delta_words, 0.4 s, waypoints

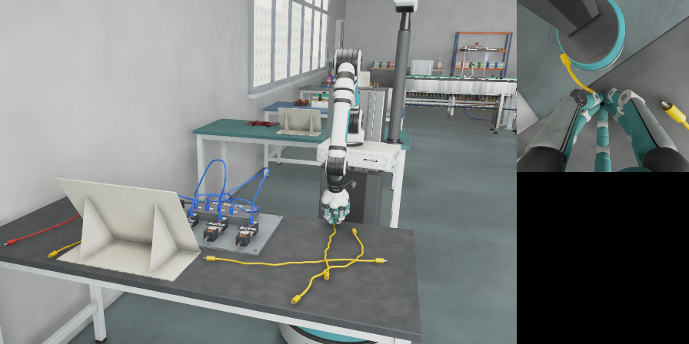R 305 658 1569, 9 95 30, -29 32 -90, 9, tips 0 -13 147, 13 -4 147, 6 9 146, -8 11 147, -12 -4 147. Base. Camera 1499, 0 29 96, 100 -1 0

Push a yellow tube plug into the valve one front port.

R up 8 away 2 tipaway 0 open 29t500487500i512496500m514517502r494510500l488496500 B500500500
